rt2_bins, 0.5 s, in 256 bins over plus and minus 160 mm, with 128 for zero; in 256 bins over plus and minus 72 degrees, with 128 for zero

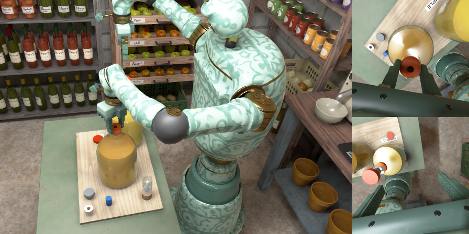R 401 -252 414, 0 0 -100, 0 -100 0, 110. L 476 53 282, 0 0 -100, -86 -51 -1, 39. Base. Camera 556 888 1068, -26 -71 -66, -96 27 8

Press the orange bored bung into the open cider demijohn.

0 128 128 128 128 128 128 0 128 128 134 127 128 128 117 128 128 128
